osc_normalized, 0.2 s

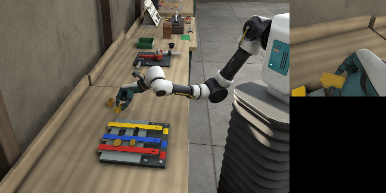R 562 -383 70, 55 20 -81, 35 -94 0, 13, tips 15 26 124, 16 64 125, 7 45 63, -10 43 56, -22 42 51. Base. Camera 836 632 723, -31 -81 -50, -93 37 -1

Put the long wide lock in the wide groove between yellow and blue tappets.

[0.050, 0.172, 0.000, 0.000, 0.002, 0.226, 1.00, 0.000, 0.000, 0.000, 0.000, 0.000, 0.000, 0.000, 0.000, 0.000, 0.000, 0.000, 0.000, 0.000, 0.000, 0.000, 0.000, 0.000, 0.000]
